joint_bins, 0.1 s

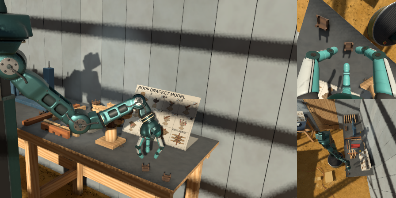R joints -48 39 75 -27 -84 -141, 480 375 86, 0 -1 -100, -100 -8 1, 54, tips 0 -35 153, 31 18 153, -31 18 153. Torso joints 592. Base. Camera 1009 -668 696, -45 85 -29, 87 48 7

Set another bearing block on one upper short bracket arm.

128 127 127 128 130 129 94 128 128 128 128 128 128 128 128 128 128 128 128 128
